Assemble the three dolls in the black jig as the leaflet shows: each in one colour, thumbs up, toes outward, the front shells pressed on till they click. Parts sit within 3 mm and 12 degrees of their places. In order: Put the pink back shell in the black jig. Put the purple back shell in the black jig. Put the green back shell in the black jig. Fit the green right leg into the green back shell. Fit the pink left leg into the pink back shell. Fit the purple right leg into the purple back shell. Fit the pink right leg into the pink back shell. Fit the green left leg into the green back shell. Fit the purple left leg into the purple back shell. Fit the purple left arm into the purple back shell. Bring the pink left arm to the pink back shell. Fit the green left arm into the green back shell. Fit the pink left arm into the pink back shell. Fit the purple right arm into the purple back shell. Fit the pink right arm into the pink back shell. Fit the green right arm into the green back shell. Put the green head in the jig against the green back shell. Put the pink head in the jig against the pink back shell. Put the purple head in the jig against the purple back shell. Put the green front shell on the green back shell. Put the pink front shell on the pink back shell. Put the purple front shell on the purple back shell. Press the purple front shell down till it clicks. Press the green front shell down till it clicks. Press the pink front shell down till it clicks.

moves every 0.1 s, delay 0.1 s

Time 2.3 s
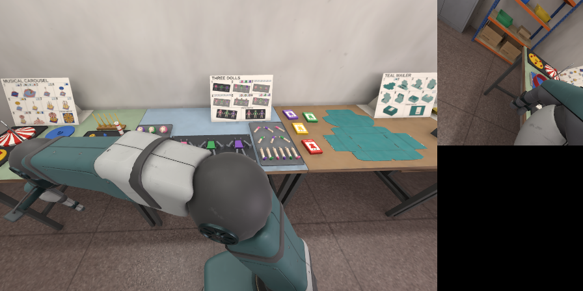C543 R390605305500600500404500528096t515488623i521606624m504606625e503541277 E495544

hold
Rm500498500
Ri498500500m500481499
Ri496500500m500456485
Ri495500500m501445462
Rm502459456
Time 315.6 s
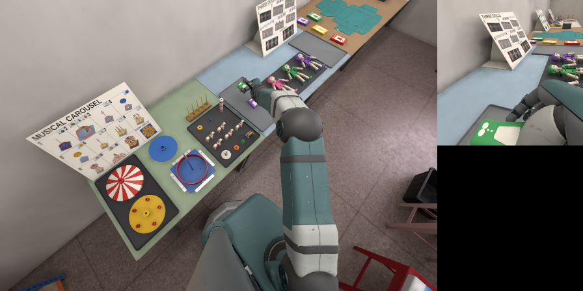C565 R536670421447571546567502574027t516518624i516577625m507545563e548583303 E553566

B559500494
B565500493
B569499492
B572499492
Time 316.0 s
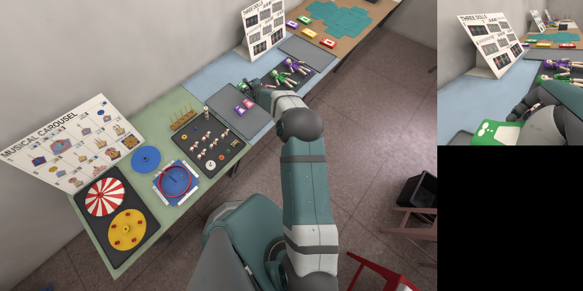C565 R536670421447571546567502574027t516518624i516577625m507545563e548583302 E553566

B573499494
B573500495
B570500494
R500500500 B566500493
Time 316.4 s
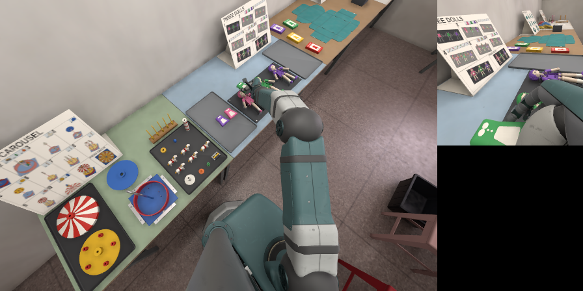C565 R536670421447571546567502574027t516518624i516577625m507545563e545583300 E553566

B561499493
B555499494
B547500496
B537500498
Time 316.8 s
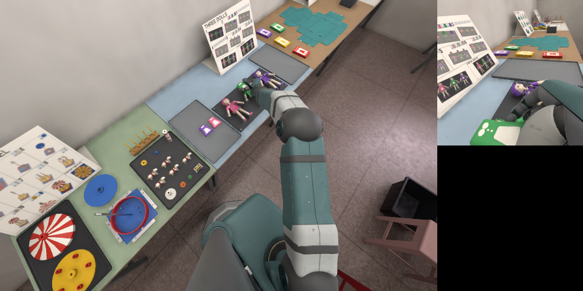C565 R536671421447571546567502574027t516518624i516577625m507545563e547583302 E553566

B527500498
B517500498
hold
hold
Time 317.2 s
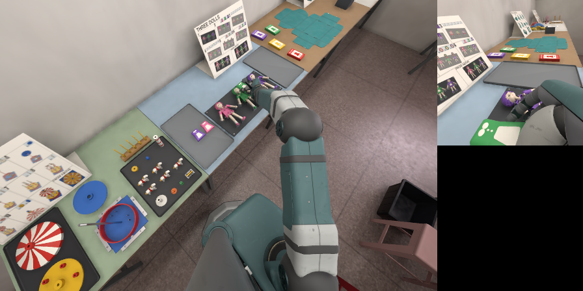C565 R536671421447571546567502574027t516518624i516577625m507545563e547583302 E553566

hold
hold
hold
hold
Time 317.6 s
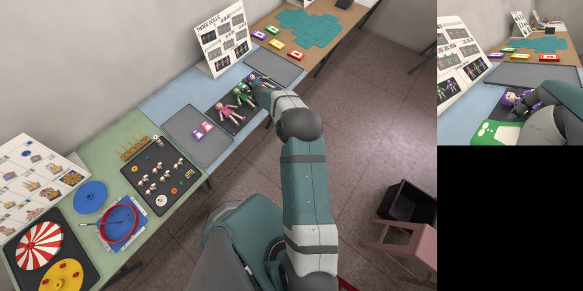C565 R536670421447571546567502574027t516518624i516577625m507545563e548583302 E553566

R500501500
R504508501500501500500
R508517502501502501500
R508525502
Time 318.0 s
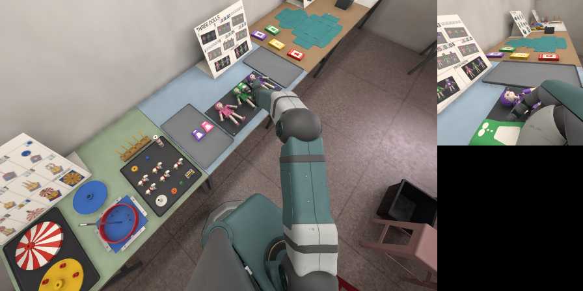C565 R537673422447571547568502574027t516518624i516577625m507545563e549586303 E553566

R506530501
R504525501
R502517500
R501507500
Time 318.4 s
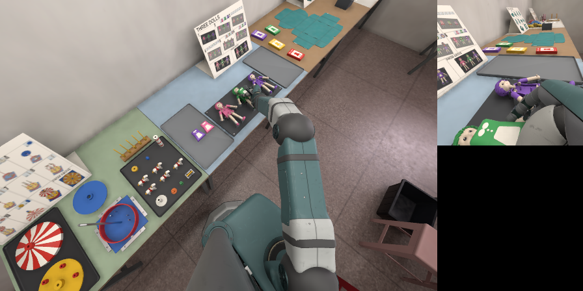C565 R539683422448571548568502573027t516518624i516577625m507545563e549593305 E553566

R501503499
hold
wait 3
R500501500500501501500
R500504500
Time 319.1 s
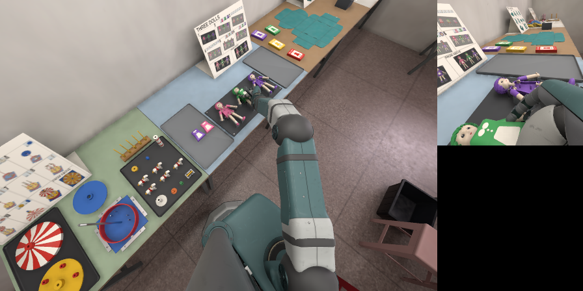C565 R539684422448571548569502573027t516518624i516577625m507545563e549594305 E553566

R500506500
R500507500499501501500
R500506500
R500505500
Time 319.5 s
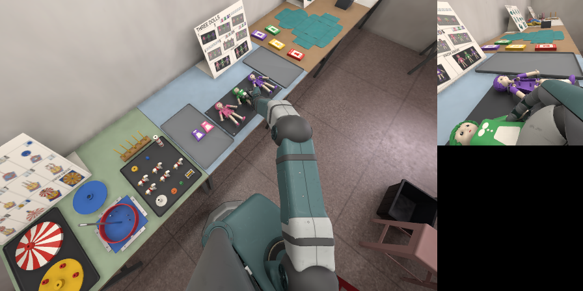C565 R539686422447570548569503572027t516518624i516577625m507545563e549596306 E553566

hold
hold
Rt500510499i500490499
Rt500503500i500497500
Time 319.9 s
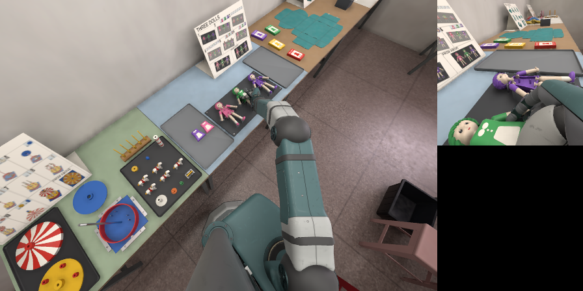C565 R539687422447570548569503572028t515518624i516577625m507545563e549597306 E553566

Rt500499500i500501500
Rt500497500i500503500
Rt500497500i500503500
hold
Rt500498500m500500501
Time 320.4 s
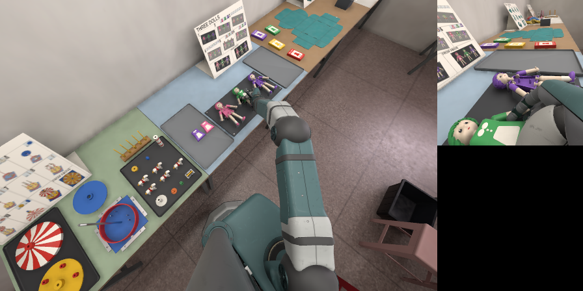C565 R539688422447570548569504572033t515514625i516580625m507545563e549597306 E553566

Ri500499500m500499505
R500499500i499500500m500498507
R500496500m500498507
R500491499m500500506
R500481499m500501504
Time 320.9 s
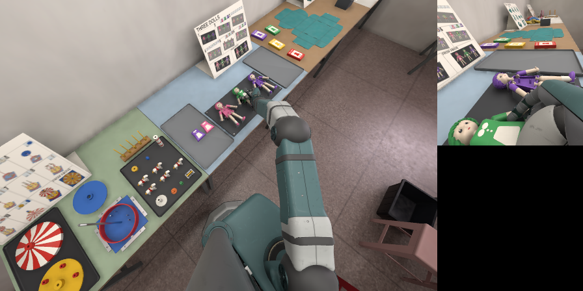C565 R539687422447570548569504572033t515513625i515580625m507543570e549595306 E553566

R499474499
R499473500m500500502
R499479500
R500488500
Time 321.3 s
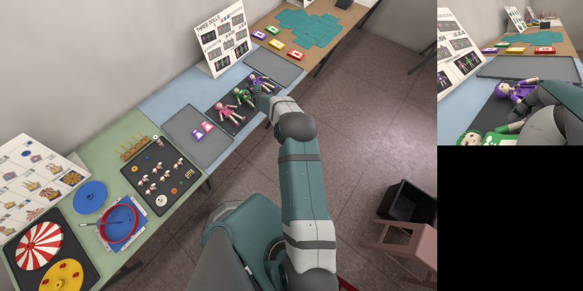C565 R539677422447570548569504572033t515513625i515580625m507543574e549588304 E553566

hold
hold
hold
R495500497500497497500t500488500i501512500
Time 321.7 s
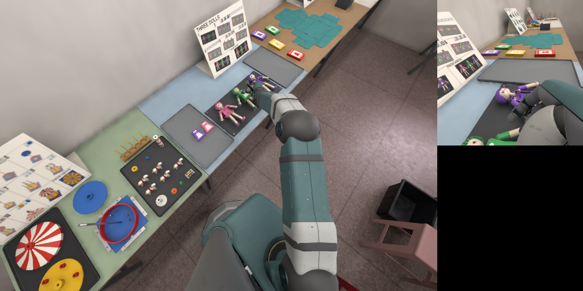C565 R539675422447570548569504572033t515513625i515580625m507543574e549587304 E553566

R489499494499494494500t500487500
R480499490498490490500
R472499486497486487500
R464500481497481483500
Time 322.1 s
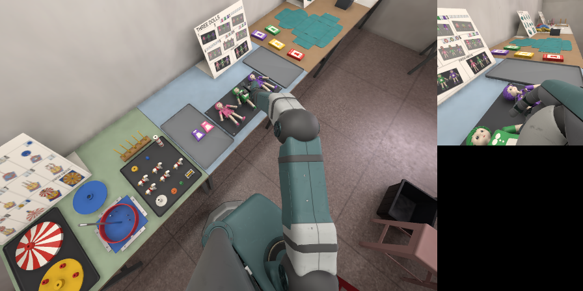C565 R532675418451578539559497580052t515501625i516592625m507543575e546584303 E553566

R459500477497478480500
R457500474497476479500
R457500473498475479500
R458501472498475479500
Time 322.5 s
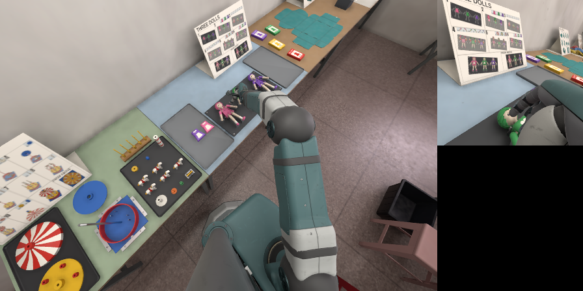C565 R516676407466591523528487595052t515500625i516592625m507543575e539577299 E553566

R458501471498474479500
R459500469499474480500
R461501468499474480500
R462501468500473480500
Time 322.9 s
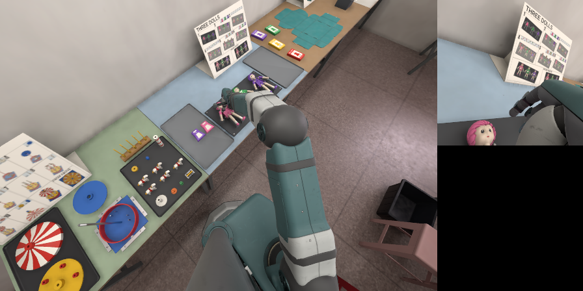C565 R502677395488598513488485598052t515500625i516592625m507543575e532572295 E553566

R463502467500473480500
R465501466500473481500
R467502465501473482500
R471501469501475484500
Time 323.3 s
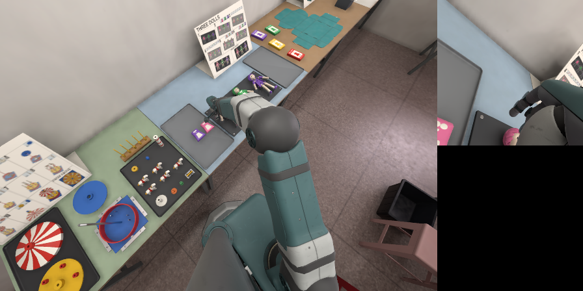C565 R489678381510599514448493585052t515500625i516592625m507543575e524567290 E553566

R476502473501479486500
R483501480501484490500
R489501486500490494500
R494500493500495497500
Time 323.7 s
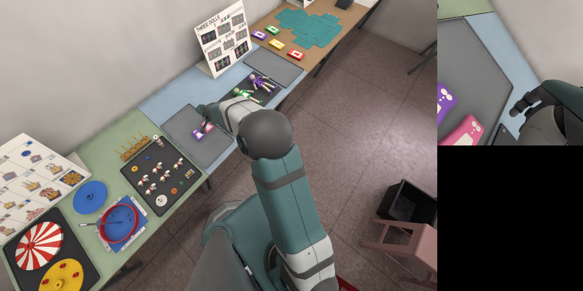C565 R482678373521596519429501570052t515500625i516592625m507543575e520565287 E553566

hold
hold
hold
R500508500
R499518499
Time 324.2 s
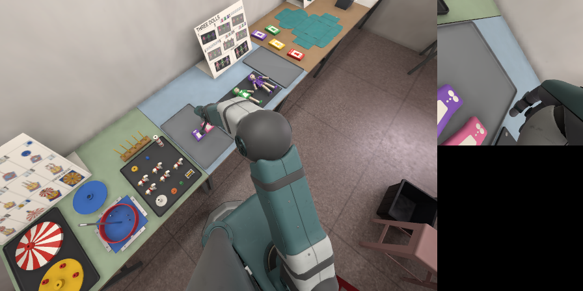C565 R481678372521596520428502569052t515500625i516592625m507543575e520565287 E553566

R499527499500501501500
R500529499
R501527499
R500523500500500500500
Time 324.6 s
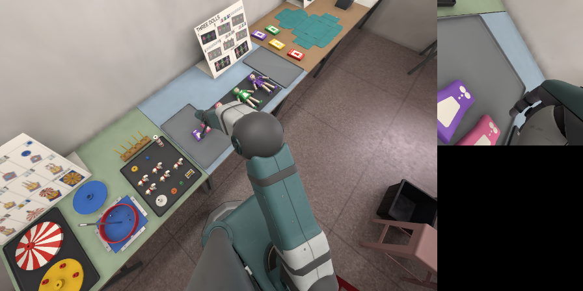C565 R481689372521596519428501570052t515500625i516592625m507543575e518572291 E553566

R500516500
R500510500
R500504499
hold
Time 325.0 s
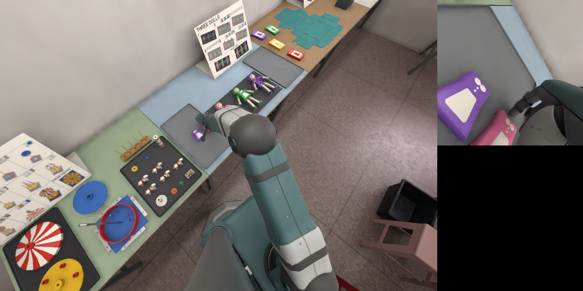C565 R481695372521596519428502570052t515500625i516592625m507543575e517576292 E553566

R500500500
hold
Rt500504500i500495500
hold
Rt500504500i500495500
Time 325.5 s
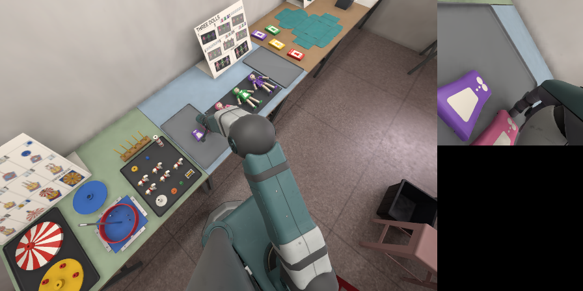C565 R481695372521596519428501570048t515503625i516588625m507543575e517576292 E553566

Rt500504500i500495500
Rt500504500i500495500
Rt500504500i500495500
Rt500503500i500497500m500500499
Rt500508500i500492500m500500497
Rt500513500i500487500
Rm500500497
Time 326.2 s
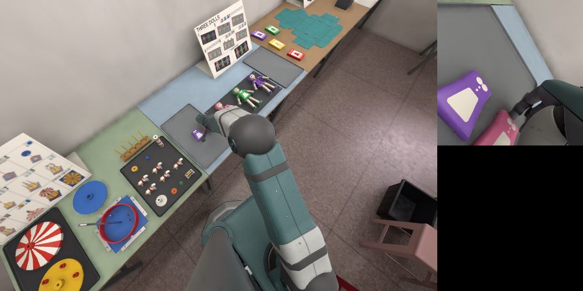C565 R481695372521596519428501570043t515506624i515584625m507543573e517576292 E553566

Rt501514500i501486499m500500497
Rm500500497
Rt501514499m500500497
R500497500m500500497
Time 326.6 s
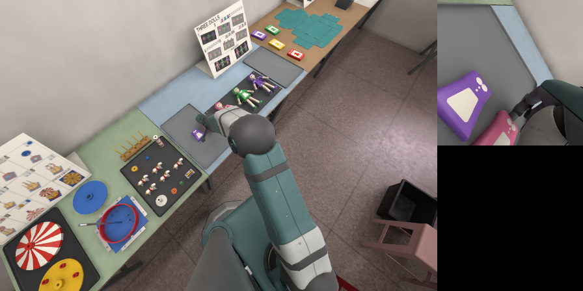C565 R481695372521596519428501570042t515506625i515583626m507543569e517576292 E553566

R500493499
R500484499m500500497
R501476498
R505471492
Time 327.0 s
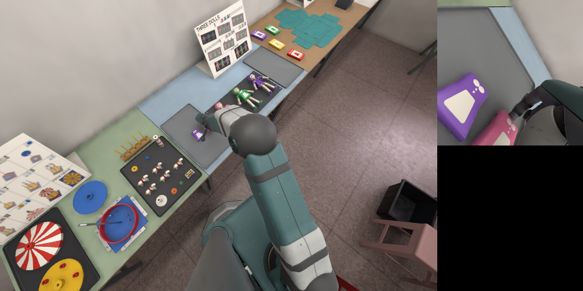C565 R481691371521596519428501570042t515507624i515583626m507544566e518571290 E553566

R510473481t500514500m500501498
R516479468
R520485459
R523490455
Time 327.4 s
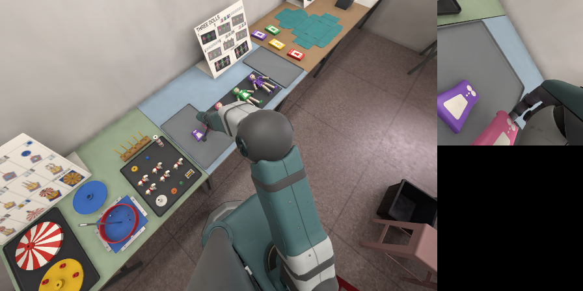C565 R486681362521596520428501570042t515507625i515583626m507544563e522559283 E553566

R522492456499501500500
R518494464
R512496476
R507498488
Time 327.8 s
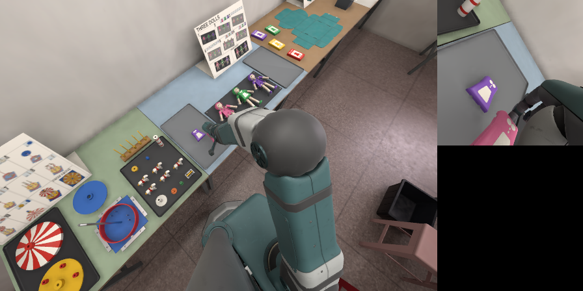C565 R494678346520596519429501570042t515507625i515583626m507544563e525550276 E553566

hold
hold
hold
B504500499
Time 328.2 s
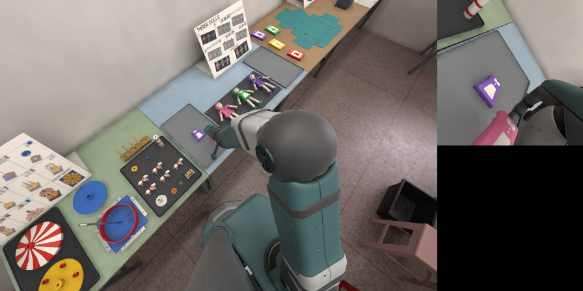C565 R495677344521596519429501571042t515507625i515583626m507544563e526550276 E553566

B512500495
B520500492
B519500491
R500500500
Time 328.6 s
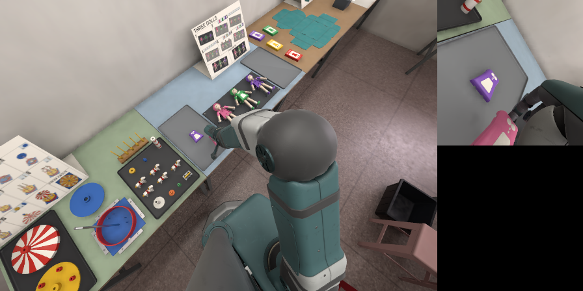C565 R495677344521596519429502571042t515507625i515583626m507544563e526550276 E553566

hold
hold
hold
hold
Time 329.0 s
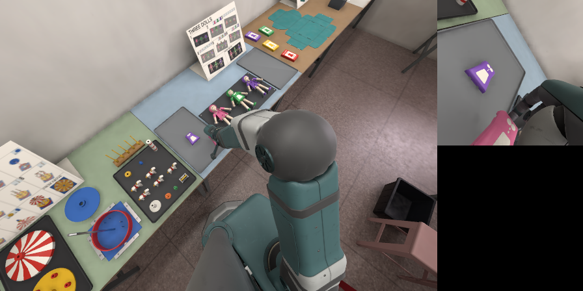C565 R495677344521596519429502570042t515507625i515583626m507544563e526550276 E553566

hold
hold
hold
hold
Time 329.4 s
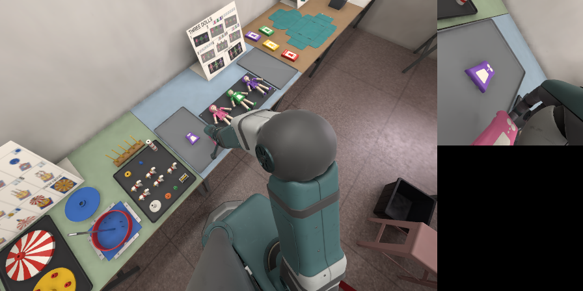C565 R495677344521596519429502571042t515507625i515583626m507544563e526550276 E553566

R495504498500499500500
R489510496501498500500
R484517495501496501500
R482522494501496501500
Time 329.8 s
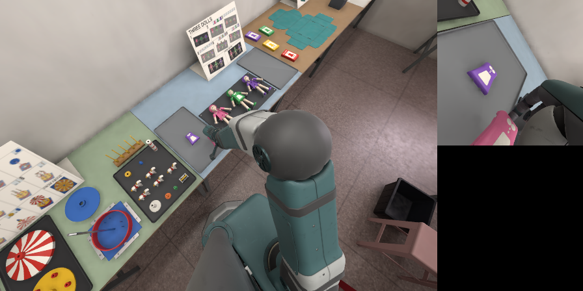C565 R492680343520596520428501569042t515507625i515583626m507544563e523552277 E553566

R486524495
R492522497501498500500
R497517498
R499511498500500500500
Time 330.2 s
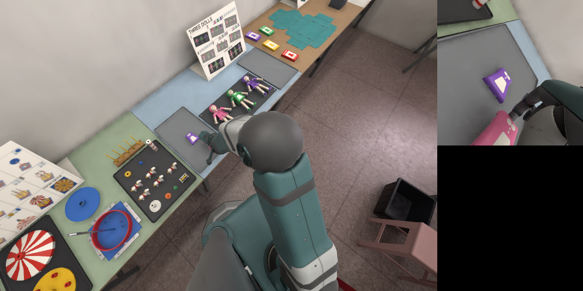C565 R487689342519596521425500566042t515507625i515583626m507544563e519559281 E553566

R500505499
R500502500
hold
hold
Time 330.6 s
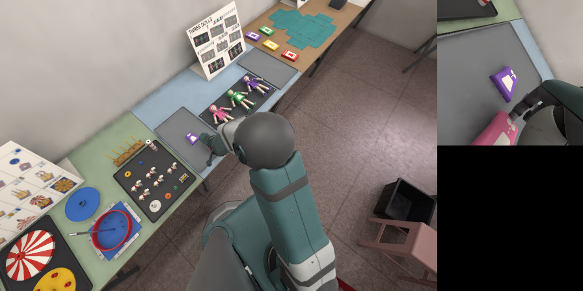C565 R487691342519596521425500566042t515507625i515583626m507544563e518560282 E553566

R500501500
R500503500
R500506500
R500507500
R500507499501500500500
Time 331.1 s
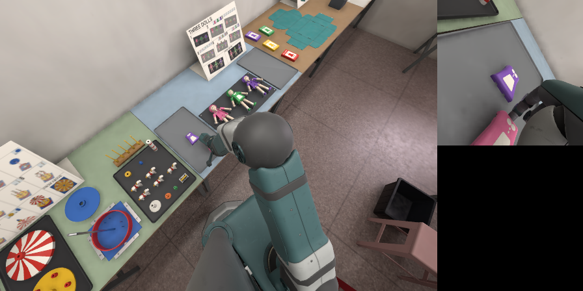C565 R487693342519596521425500566042t515507625i515583626m507544563e518561283 E553566

R500505499
hold
R500500500500500500500
hold
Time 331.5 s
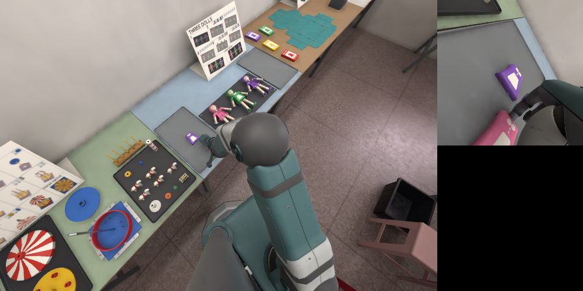C565 R487695342519596522425500566042t515507625i515583626m507544563e517562284 E553566

hold
Rt500507500i500493500
Rt500501500i500500501
Rt500498500i500502500
Rt500496500i500503500
Rt500494500i500507499m500499503
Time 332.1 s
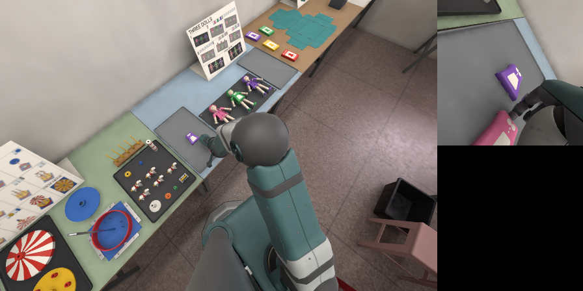C565 R487695342519596522425499566045t515505625i515585626m507544563e517562284 E553566

Rt500494500i500507500m500500506
Rt500498500m500499507
Rt500501500m500500506
R500498500m500500505
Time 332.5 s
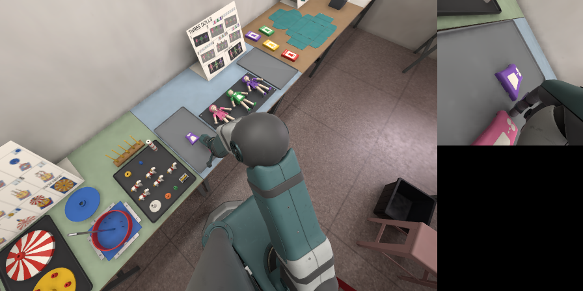C565 R487695342519596522425499566053t515500625i515593626m507543570e517562284 E553566

R500495500
R500489500
R500482500
R500474500m500500501
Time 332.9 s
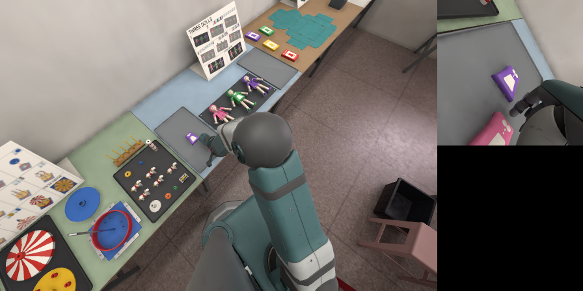C565 R487692342519596522425499566052t515501625i515593626m507544573e518561283 E553566

R500467500
R500468500
R500476500
R501486500
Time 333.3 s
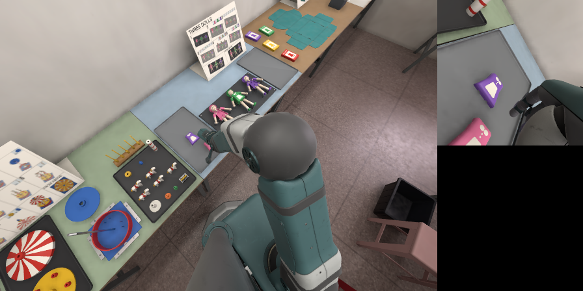C565 R487679342518596522425499566052t515501625i515593626m507544574e522551276 E553566

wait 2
R500500500
hold
R502499501500502501500t500504500i500492500
R505499503499505503500
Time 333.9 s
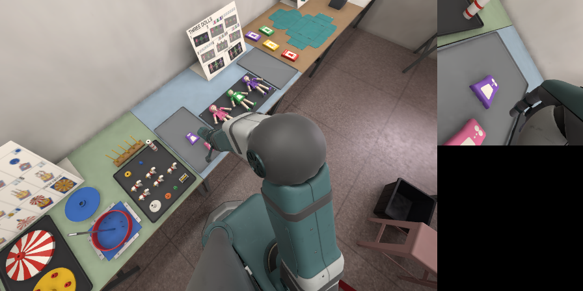C565 R487677342519596522425499566052t515501625i515593626m507544574e522550275 E553566

R511500505499510506500i500498500
R518500508498515509500t500503500i500498500
R525500511498520512500t500503500
R531500514498524515500t500503500i500499500
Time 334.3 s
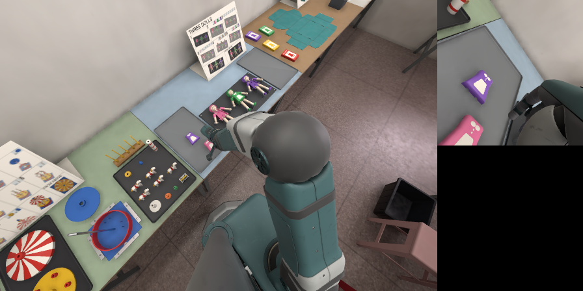C565 R492677344512598517437494578044t515506625i515586626m507544574e526550276 E553566

R535501514498527517500t501500500i500501500
R537501513498528518500t501505500i501497500m500500499
R537501512498528519500t501500500i500501500m499500500
R538501511499527519500t500505500i500496500m500500499
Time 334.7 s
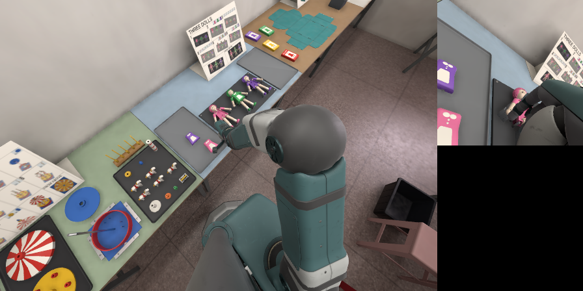C565 R505678350493599513473486595040t515509625i515584626m507544574e532551280 E553566

R539501511500527519500t500501500i500500499m500500501
R539501511500527519500t500506500i500494500m500500499
R539501510501527520500t500498500i500502500m500500501
R539501510502526520500i500502500
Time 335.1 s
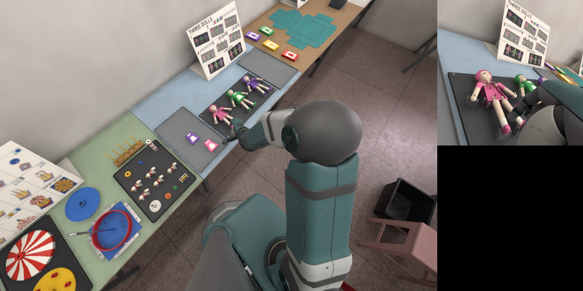C565 R519678354472594518515486598035t515512625i515582626m506544574e540553283 E553566

R540501509502526520500
R540502508502526521500
R537502506503524520500
R533502504504520517500
